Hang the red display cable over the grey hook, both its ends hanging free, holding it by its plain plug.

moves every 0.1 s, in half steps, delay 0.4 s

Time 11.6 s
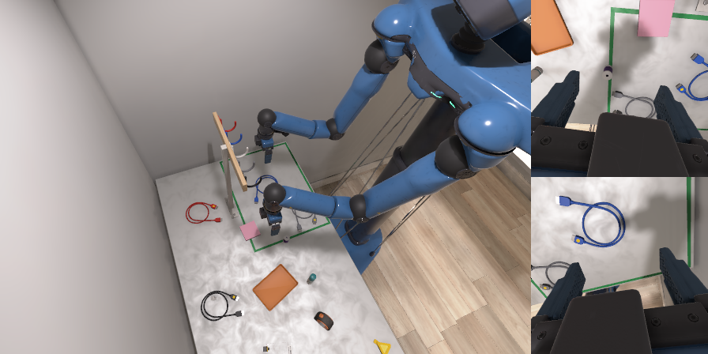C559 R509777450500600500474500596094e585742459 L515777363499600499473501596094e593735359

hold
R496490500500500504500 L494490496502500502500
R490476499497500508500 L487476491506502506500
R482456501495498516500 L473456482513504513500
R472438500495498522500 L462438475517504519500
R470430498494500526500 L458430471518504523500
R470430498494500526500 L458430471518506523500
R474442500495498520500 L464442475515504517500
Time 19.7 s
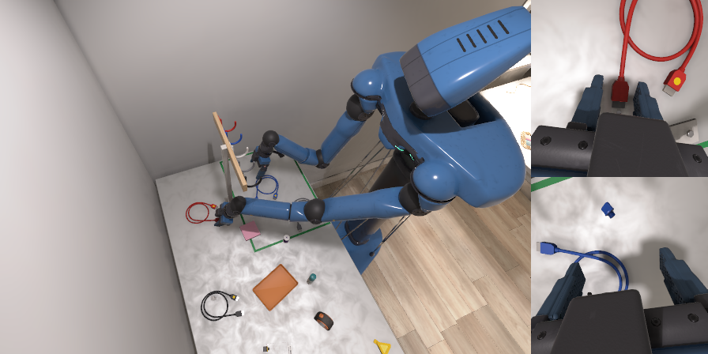C559 R499811449472596492472500596094e582799459 L454829388452587508499490599040e559764370

hold
hold
L500496500502500498500
L500488498506498498500
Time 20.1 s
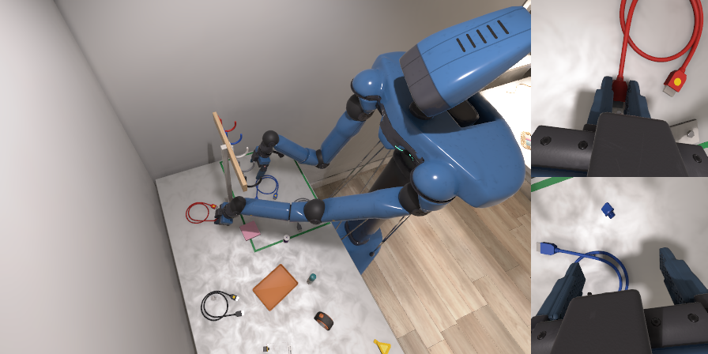C559 R499811449472596492472500596094e582799459 L454829388451587509499489599019e559764370

L500478496510496499500
L504472496512496497500
L506466496516496497500
L508464497518496497500
L514462497522496498500
L520458495526496498500
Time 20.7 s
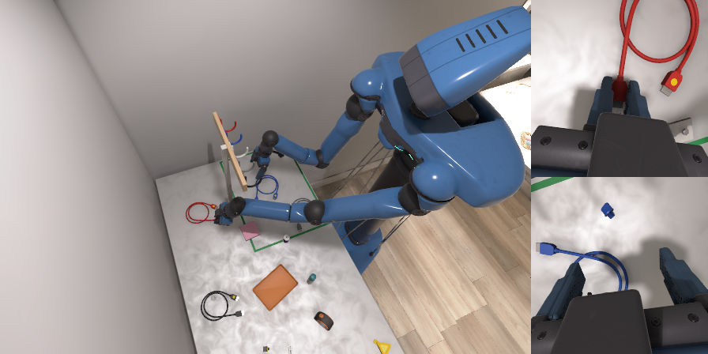C559 R499811450473596492472500596094e582799460 L454827388452587512497485599019e560765368

L530452494530494496500
L538444495534492494500
L544440499536490494500
L548438503535488492500
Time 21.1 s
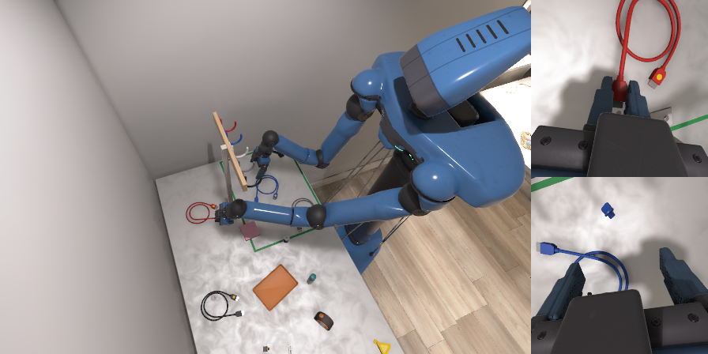C559 R499811449473596492472500596094e582799460 L456819387454586522493471596019e563768365

L556436508535488490500
R500500500 L561436510535488488500
L567438511533488488500
L573438511533486488500
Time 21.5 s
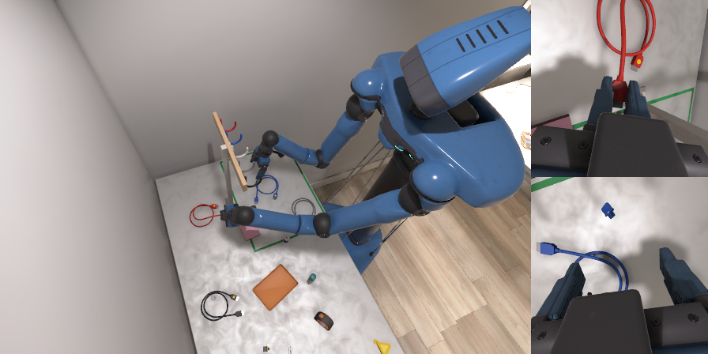C559 R499811449473596492472500596094e582799460 L464808386454579540486449585019e569776359

L581438514533486488500
L583436518531488486500
L581432520529488486500
L577428523529486486500
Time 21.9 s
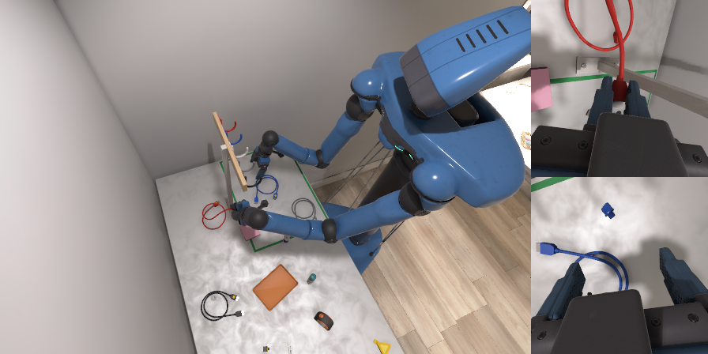C559 R499812449473596492472500596094e582799460 L478793388455570555474431567019e578783356

L568424525529488486500
L562422524527490484500
L555420522525488484500
L549418521525488484500
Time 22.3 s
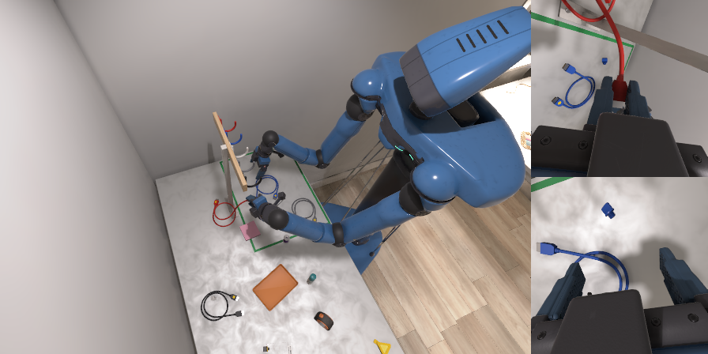C559 R499811449473596492472500596094e582799459 L496779391454560566461420546019e587790355

L543412521525490486500
L535406520523490486500
L527400518521490483500
L519396517521490483500
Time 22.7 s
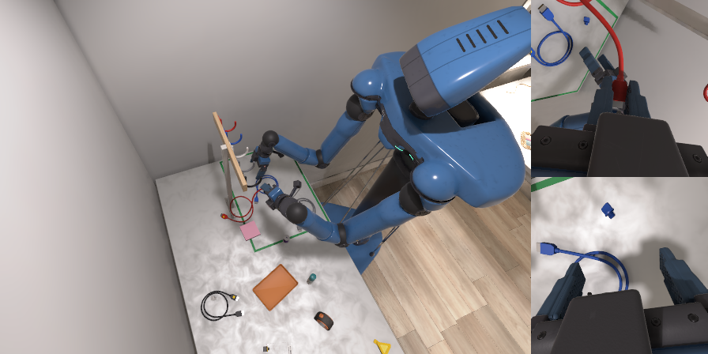C559 R499811449473596492472500596094e582799460 L510762396454551572448418525019e590791356

L509394515521490483500
L501390512521492483500
L493390512521494483500
L487390509519494481500
